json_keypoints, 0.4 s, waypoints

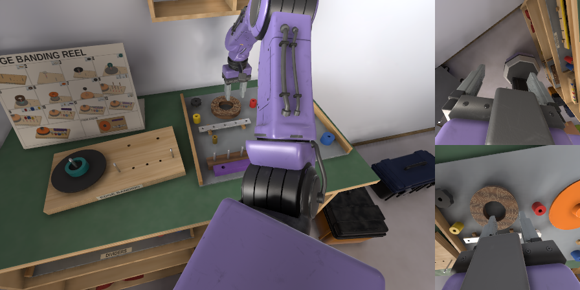R 338 -690 877, 0 1 -100, -71 -71 -1, 50. L 428 277 951, 0 0 -100, 0 -100 0, 94. Base. Head -62 51. Camera 86 -68 1384, 30 -56 -78, -88 -47 0
{"right": {"points": [337.9, -690.6, 997.1, 362.8, -665.2, 877.3, 313.4, -714.7, 877.0]}, "left": {"points": [427.7, 276.5, 1070.5, 427.7, 219.5, 950.5, 427.8, 333.5, 950.5]}, "base": [0.0, 0.0, 0.000], "head": [-1.084, 0.886]}

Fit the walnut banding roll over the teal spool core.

{"right": {"points": [333.3, -699.8, 957.5, 358.1, -675.2, 837.5, 308.7, -724.7, 837.5]}, "left": {"points": [427.9, 277.0, 1070.3, 428.0, 220.0, 950.3, 428.0, 334.0, 950.3]}}
